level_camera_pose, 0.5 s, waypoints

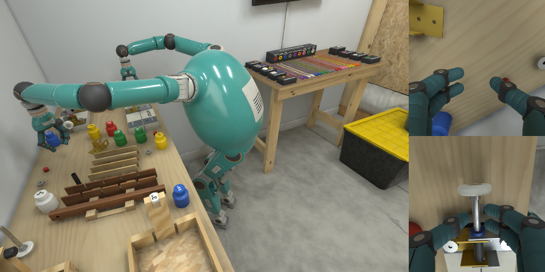R -503 508 1303, -2 100 2, 93 1 36, 19, tips 0 -19 146, 12 18 147, -12 17 147. L -642 490 698, 0 100 0, -30 0 -95, 34, tips 0 26 145, 12 -25 146, -12 -25 147. Base. Camera 1443, -4 57 82, 100 7 0
R374627576498600502593501536019t500500500i500500500m500500500 L340623424500600500470500405034t500500500i500500500m500500500 B500500500

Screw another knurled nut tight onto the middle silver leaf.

R367620587498600502593501536020i500501500 L340623424500600500470500405033i500501500
